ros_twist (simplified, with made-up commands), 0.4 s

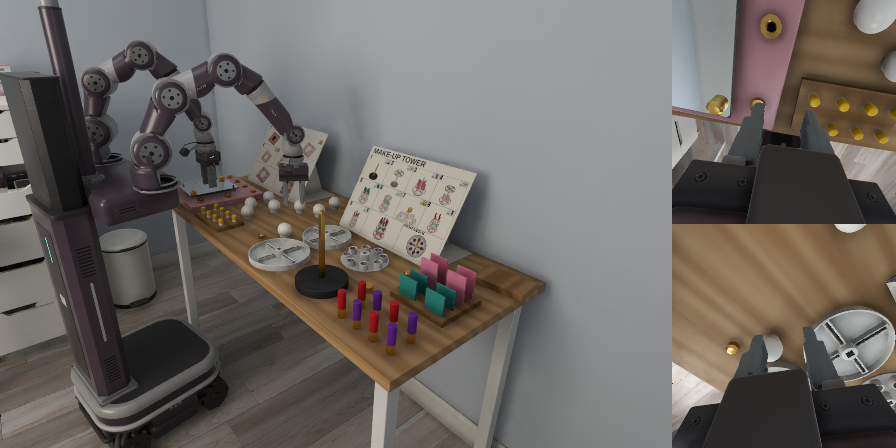R 435 -366 108, 0 1 -100, 77 -64 -1, 42. L 341 -5 109, 0 1 -100, -15 -99 -1, 42. Base. Camera -464 -1368 600, 68 62 -40, 67 -74 1

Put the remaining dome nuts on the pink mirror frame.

right_twist: {linear: {x: 0.034, y: -0.137, z: -0.001}, angular: {x: 0.00, y: 0.00, z: 0.87}}
right_gripper: {position: 0.042}
left_twist: {linear: {x: -0.047, y: -0.052, z: 0.001}, angular: {x: 0.00, y: 0.01, z: 0.51}}
left_gripper: {position: 0.042}
cmd_vel: {linear: {x: 0.000, y: 0.000}, angular: {z: 0.000}}
